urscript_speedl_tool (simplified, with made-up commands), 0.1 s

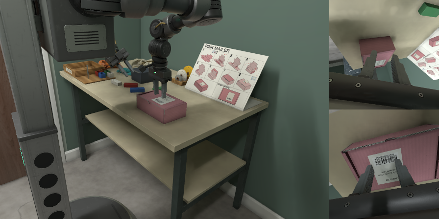R -7 410 1053, 3 100 4, -63 -1 78, 44. L -174 372 1246, 63 75 -22, 70 -42 58, 30. Base. Camera 521, 1 42 91, 100 -3 0

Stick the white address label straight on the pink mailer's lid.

right: speedl(in_tool([-0.026, -0.191, -0.105, -0.25, 0.17, 0.89]), a=5)
right: rq_move(153)
left: speedl(in_tool([0.000, 0.000, 0.000, 0.00, 0.00, 0.00]), a=5)
left: rq_move(185)
set_base([0.000, 0.000, 0.00])
